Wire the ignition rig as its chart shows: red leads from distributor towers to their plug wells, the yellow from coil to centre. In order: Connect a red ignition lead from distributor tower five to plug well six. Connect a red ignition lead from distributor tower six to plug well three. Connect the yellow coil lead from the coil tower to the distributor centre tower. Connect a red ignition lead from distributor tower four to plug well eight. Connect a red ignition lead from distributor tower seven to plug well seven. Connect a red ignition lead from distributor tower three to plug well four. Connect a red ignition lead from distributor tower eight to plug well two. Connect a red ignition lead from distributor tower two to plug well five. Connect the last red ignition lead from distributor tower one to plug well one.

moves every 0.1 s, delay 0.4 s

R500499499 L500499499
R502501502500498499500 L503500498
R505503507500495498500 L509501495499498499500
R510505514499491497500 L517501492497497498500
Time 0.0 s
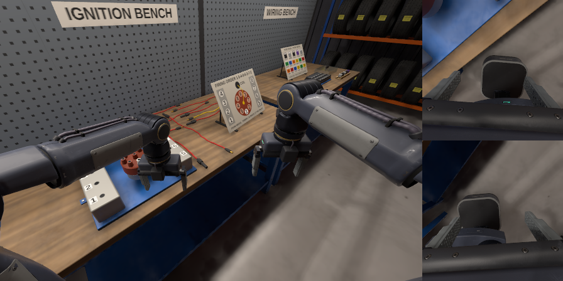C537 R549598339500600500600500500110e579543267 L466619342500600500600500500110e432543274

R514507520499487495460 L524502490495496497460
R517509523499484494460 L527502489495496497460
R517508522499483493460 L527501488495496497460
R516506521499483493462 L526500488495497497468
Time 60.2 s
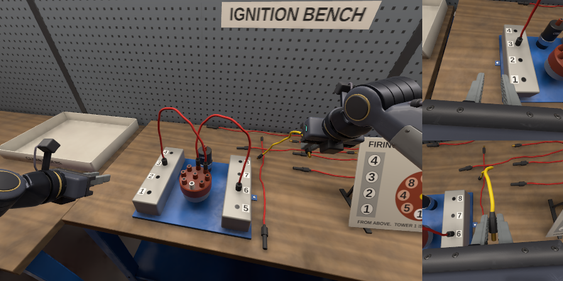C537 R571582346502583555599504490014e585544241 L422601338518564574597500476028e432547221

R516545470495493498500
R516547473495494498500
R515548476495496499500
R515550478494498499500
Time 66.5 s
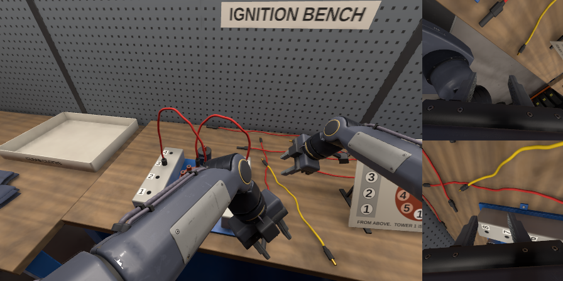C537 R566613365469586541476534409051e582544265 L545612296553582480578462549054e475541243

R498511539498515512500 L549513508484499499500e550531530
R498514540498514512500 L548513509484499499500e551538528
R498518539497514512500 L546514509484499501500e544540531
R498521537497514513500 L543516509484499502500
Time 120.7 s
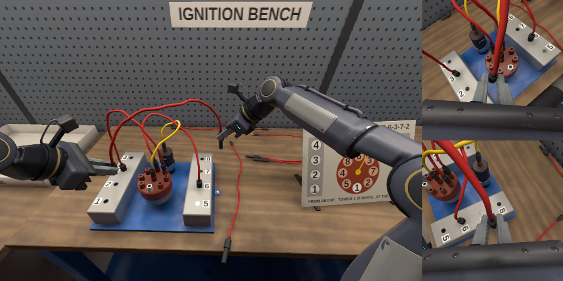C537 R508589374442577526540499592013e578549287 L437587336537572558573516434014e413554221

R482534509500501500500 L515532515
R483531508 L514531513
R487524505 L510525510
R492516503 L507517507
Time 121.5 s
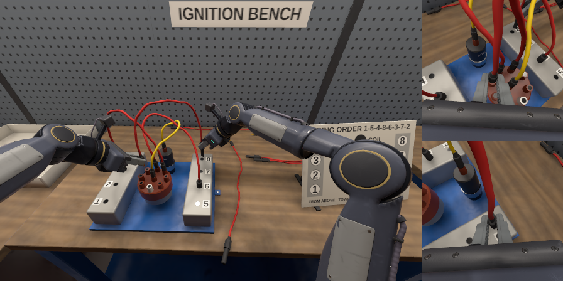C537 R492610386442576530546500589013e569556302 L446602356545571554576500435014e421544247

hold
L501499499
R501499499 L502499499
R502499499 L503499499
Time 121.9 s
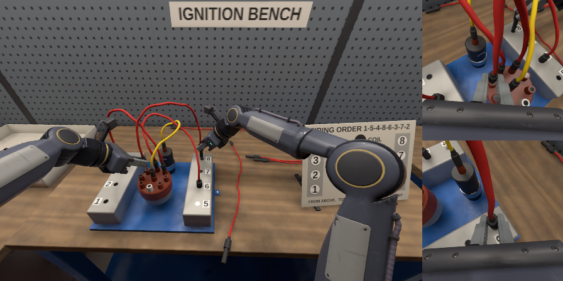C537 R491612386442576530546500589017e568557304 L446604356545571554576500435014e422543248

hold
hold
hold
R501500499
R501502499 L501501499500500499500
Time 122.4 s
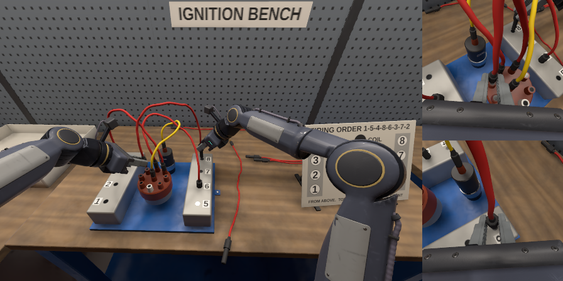C537 R491612386442576530546500589019e568557304 L447604356545571554576500435014e422543248

R501503498500500501500 L501503499
R501503498 L501504498500500499500
R502503499 L501504498500500499500
R501504499 L501503499
R500505499 L500503499
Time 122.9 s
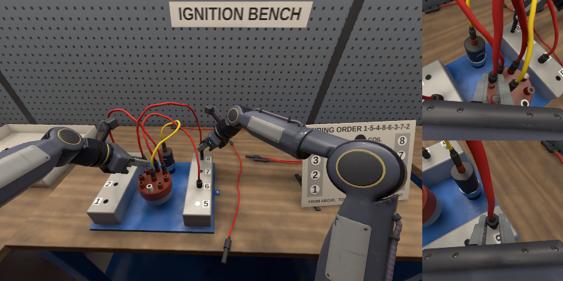C537 R492612386442576530546500589019e568557304 L447604356546571554576500435014e422543248

R500505499 L500502499
R501505499 L500502499
R501506498 L501503499
R501506498 L501503499
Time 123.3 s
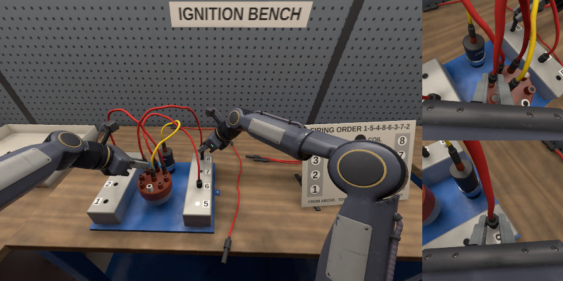C537 R492614386441575530546500589019e569557304 L447606356547570554576499435014e423543249

R501505499 L501505499
R501505499 L501506499
R501505499 L501508499
R501506498 L501509499
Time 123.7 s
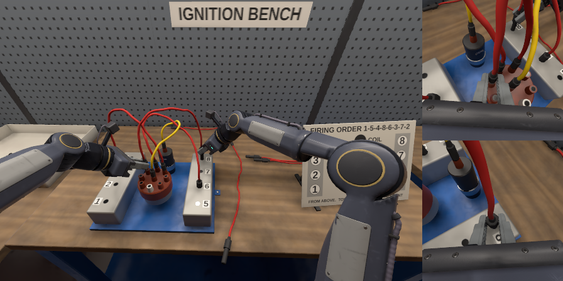C537 R492616386441575531546500589019e569558305 L447607356547570554576499436014e423543249

R501507498 L501505499
R501508498 L501505499
R501507498 L501506499
R501507498 L502507499
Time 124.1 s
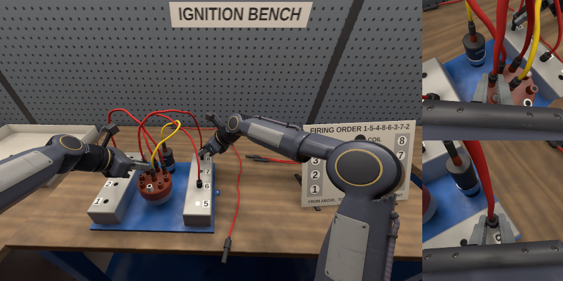C537 R492618387441575531546500589019e570558305 L447608356547570554576499436014e423543250

R501509499 L502508499
R501511499 L502509499
R501512499 L502510499
R501513499 L501508499
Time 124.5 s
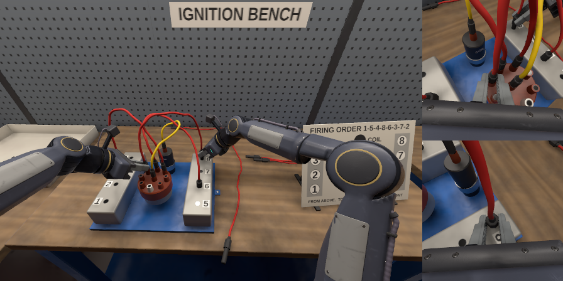C537 R492620387441574531546500589019e570559306 L447609356547569555576499436014e423543250

R501512499
R501512499 L502508499
R501511499
R501511499
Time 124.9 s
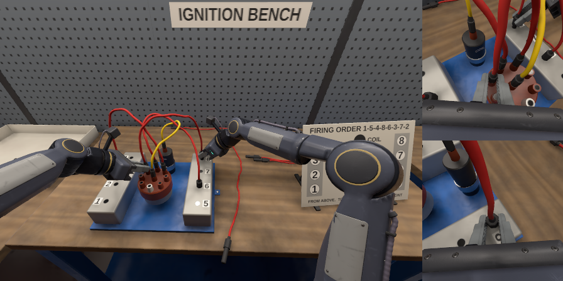C537 R492622387441574531546500589019e570559307 L447610357547569555577499436014e423543251

R501511499
R501512499
hold
R501511499 L502507499
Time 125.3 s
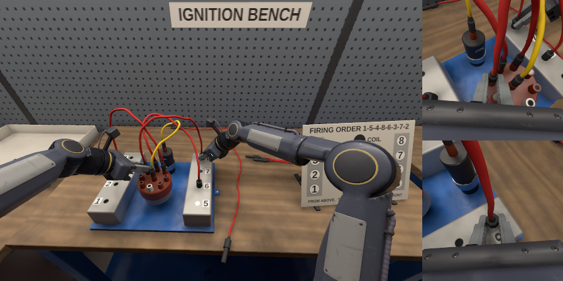C536 R492624387441574531546500589019e570560307 L447610357547569555577499436014e423543251

R501509499 L502506499
R501507499 L502504499
R501504499 L502502499
R501502499 L501500499
R501499499 L501499499
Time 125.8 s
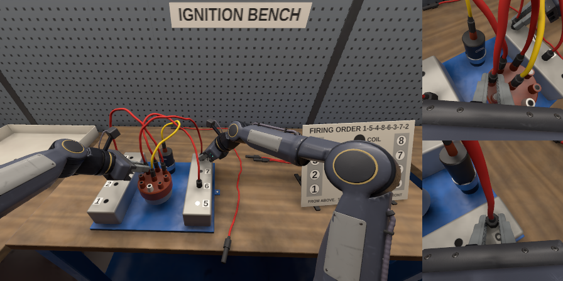C536 R492625387440574531546500589019e570560308 L447610357547569555577499436014e423543251

R501498499 L501498499
hold
hold
R501498498500500500510 L501498499501500500510
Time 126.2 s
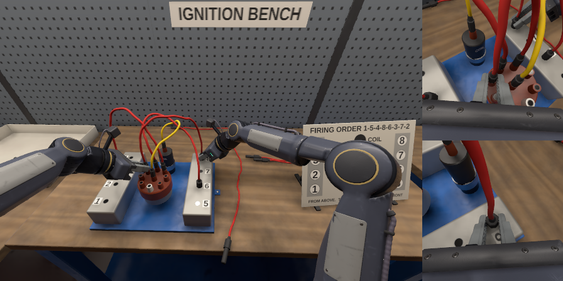C537 R492624386441574531546500589019e570560307 L447610356547570554577499436014e423543251

R501498498500500500509 L501498499501500500509
hold
hold
L501499498
hold
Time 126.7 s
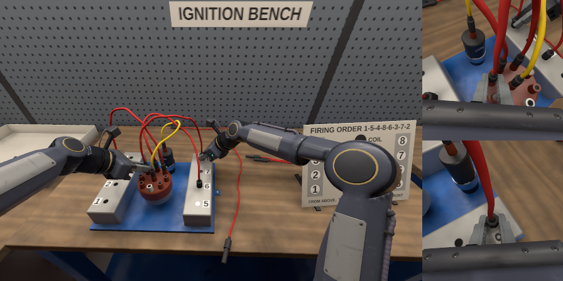C537 R492624386441575530546500589019e570560306 L447610356546570554576499436014e423543250

R502497499 L499497498
R505492497 L497492495
R509484494 L493484490
R514475491 L490476486
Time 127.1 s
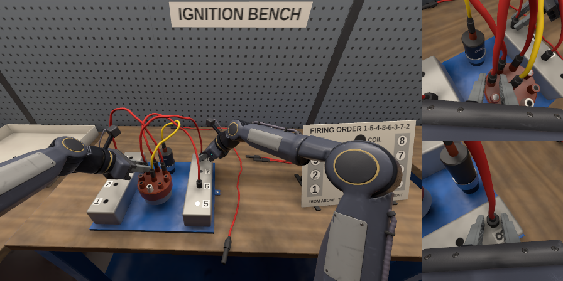C537 R492624386441575530546500589028e570559306 L447609356546570554576499436023e423543250

R518468490 L486469483
R520465489 L485467481
R520465489 L485466481
R519466489 L486466481
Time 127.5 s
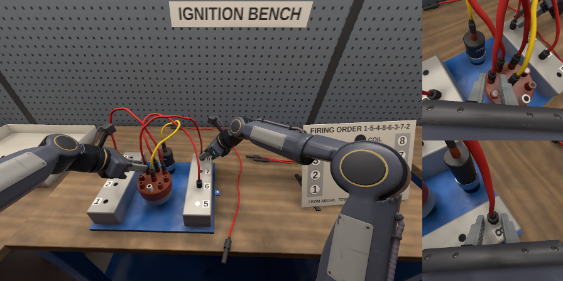C537 R494620385441575530546500589028e571558304 L445605354546570554577499436023e422544247

R518469489499501501500 L486465479501501503500
R516474488497502501500 L487464475504503507500
R514481486495503502500 L489461470506505510500e489513475
R510489484494504502500 L491459467506506511500
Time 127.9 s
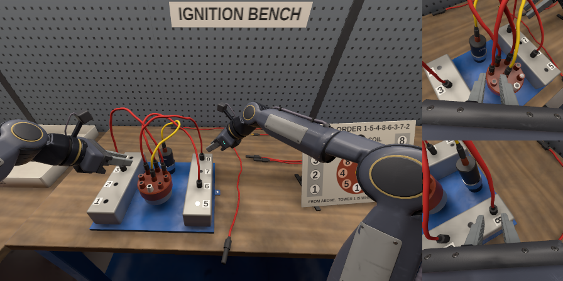C537 R502605381441575530546500589028e575553296 L439591346546570554577499436023e418547237

R507495483493505501526 L494458466506507512520
R505500481491506500500 L496457466505507513500
R504503478489508499500 L499456469505508514500
R502505474487509499500 L501456475504508515500
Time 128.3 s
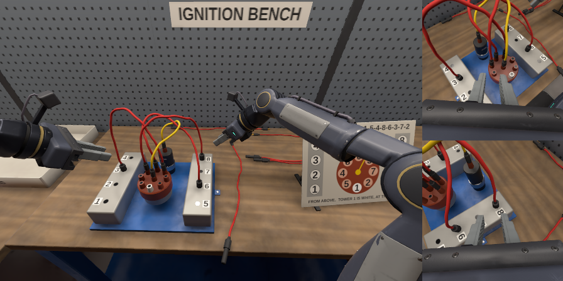C537 R509596376441575529549506587028e578550290 L433576336542571556573511432023e414551227

R500506471486509498500 L505458485504509516500
R498507469485509498500 L508462498504510517500
R495508468484510497500 L511468511504510517500
R494507468484510497500 L513475525503509517500
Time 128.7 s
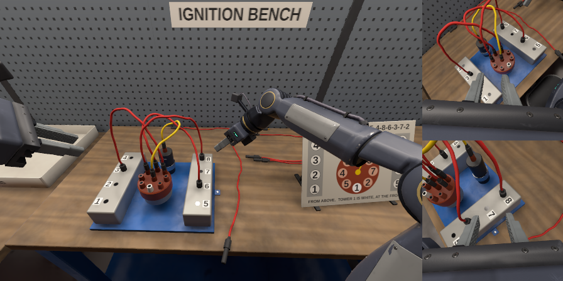C537 R510596368443579524558517580052e579548285 L432558322533574558562529427037e412555221

R493507467485509497500 L515482536503509517500
R491507467485509497500 L517488545503509517500
R491506468485509497500 L517495549502509516500
R491505470485508497500 L516500552502509515500
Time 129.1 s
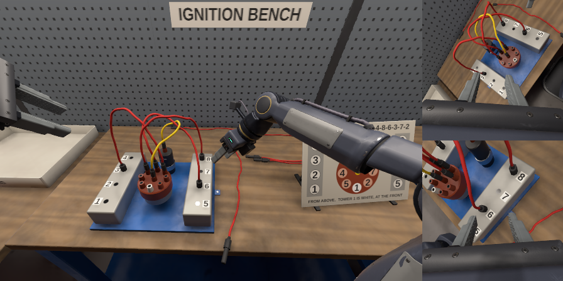C537 R509599355449585514569531566054e578546280 L434543323523578559543546422043e414551229

R491505472486508497500 L516504552502508515500
R491506475487507496500 L515507551502508514500
R492505478488506497500 L513509544502507512500
R494504483491505498500 L510508534502505510500
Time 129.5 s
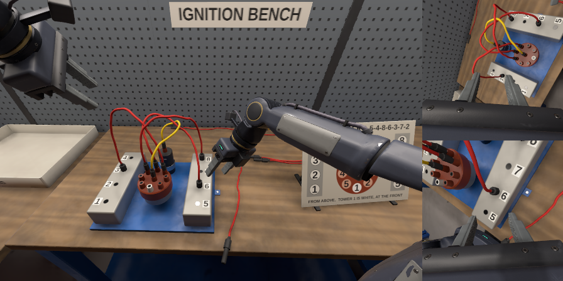C537 R505602342454589501578540548054e576544277 L441539342512581558520555419043e422544248

R496502489495503499500 L506505520501503506500
R499500494
R500499498499500500500 L500500501501500501500
hold
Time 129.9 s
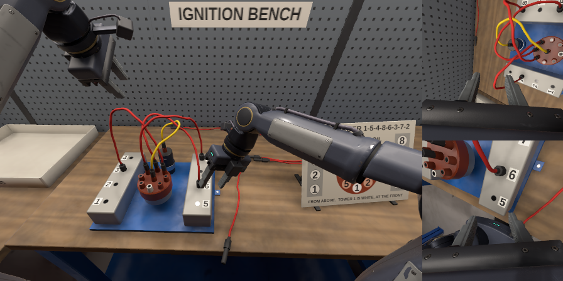C537 R502605332458590489584544532054e575544277 L446542362503581559500559419043e431541265

hold
L500499498 B500497496
B501486483
B502470465
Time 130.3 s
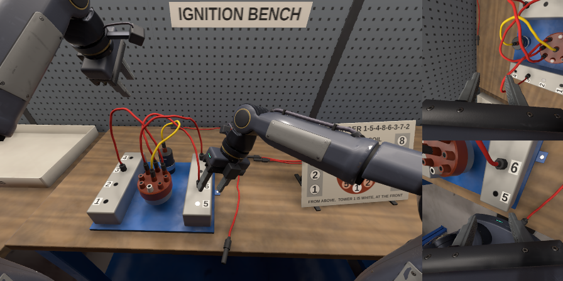C537 R501605330458590487585544529054e574544277 L447543366500580559496559420043e433542269

B502458450
B501451442
L502499498500500500500 B501454445
B502464457
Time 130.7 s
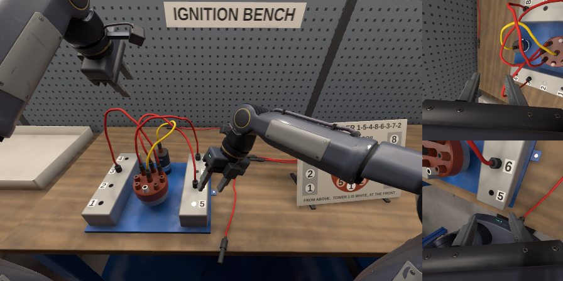C537 R502605330459590487585543529054e574544278 L447543366501580560496560420043e433542268

B501479474
R496500499
hold
hold
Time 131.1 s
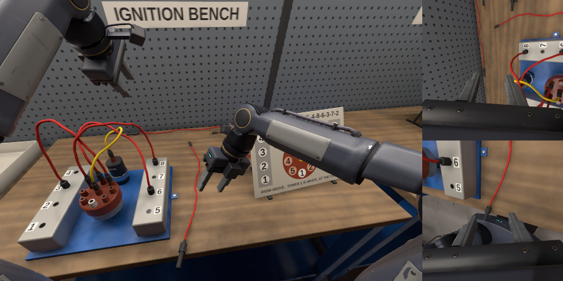C537 R501605330458590487585544529054e571544278 L447543366500581559496559420043e429542267

L502499500
hold
hold
hold
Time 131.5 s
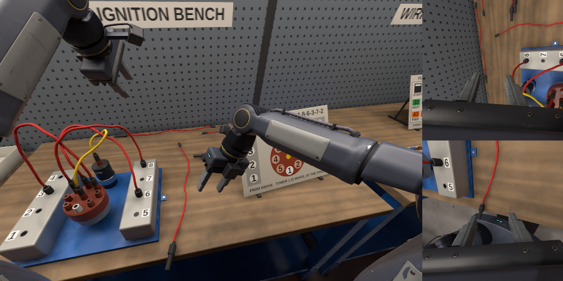C537 R501605330458590487585544529054e575544277 L447543366500580559496559420043e433542269

R498500496498501499500 L501503506500501502500
R496502493495503498500 L503508516500503505500
R493504489492505498500 L505516528500505510500
R491506486489506497500 L507522535501507513500
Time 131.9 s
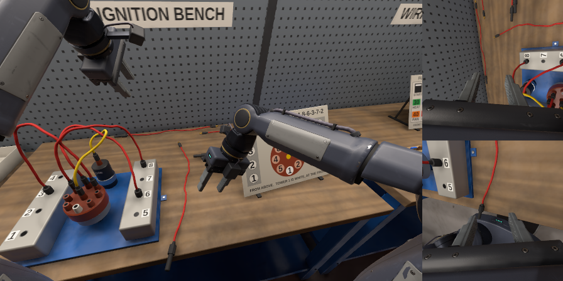C537 R501605330458590487585544529054e574544277 L447543366500580559496559420043e433542269

R490507483487507496500 L509529538501509515500
R491508484486508495500 L509533536500509515500
R492508485486508495500 L508537533500509515500
R492508486486508496500 L508539531500510515500
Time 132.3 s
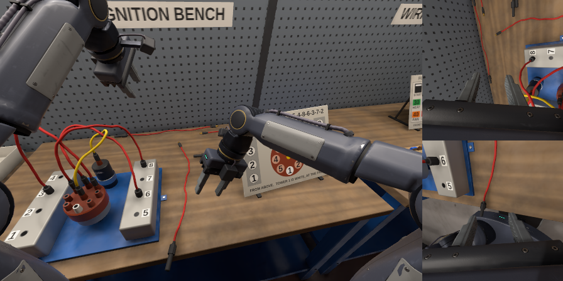C537 R499607327460589480588544519054e572544279 L449550377494580559483558420043e437543276

R492509488487508496500 L507542528500510515500
R491510488487507495500 L507544527500510515500
R490509490488507495500 L505543525500510514500
R488509490488507495500 L505545525499510514500
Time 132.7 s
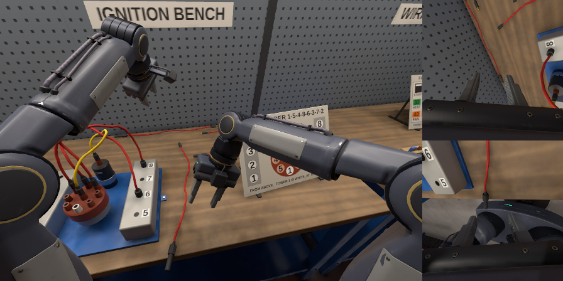C537 R495610321463587468592540503054e570545282 L452563390486579560464553423043e440544283

R487509490488507495500 L505544526499510514500
R486509490489506495500 L506544527499510514500
R485508490490506495500 L505543528499510513500
R483508489490506496500 L505542529499510512500
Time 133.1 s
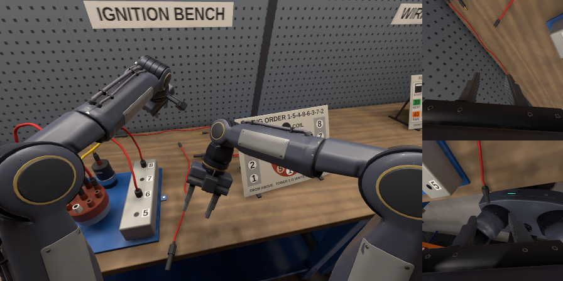C537 R491614316465582455594531484054e565547289 L454584403478575562440540430043e444548292

R482509489491506495500 L505539530499510512500
R481511489491506495500 L505539531498510512500
R481513489492506494500 L504539531497511511500
R481515489492506494500 L504540530497512511500
